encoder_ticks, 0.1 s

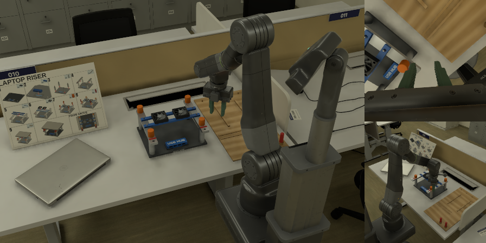R joints -9 24 102 0 54 -127, 458 1 175, 1 0 -100, -69 -73 -1, 37. Torso joints 454. Base. Camera -843 581 1213, 75 -25 -61, -33 -94 -2
1941,2317,3206,2049,2663,599,37,454,0,0,2048

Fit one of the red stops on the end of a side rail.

2031,2287,3251,2045,2652,472,34,454,0,0,2048
